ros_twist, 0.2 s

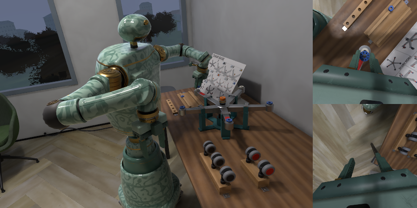R 370 -442 300, 0 0 -100, 42 91 0, 63. L 287 395 206, -30 15 -94, 43 91 1, 28. Base. Camera 684 -954 737, -44 80 -41, 90 42 -13

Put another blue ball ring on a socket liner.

right_twist: {linear: {x: 0.000, y: 0.000, z: 0.000}, angular: {x: 0.00, y: 0.00, z: 0.00}}
right_gripper: {position: 0.063}
left_twist: {linear: {x: -0.031, y: 0.016, z: -0.039}, angular: {x: 0.00, y: 0.00, z: 0.00}}
left_gripper: {position: 0.001}
cmd_vel: {linear: {x: 0.000, y: 0.000}, angular: {z: 0.00}}
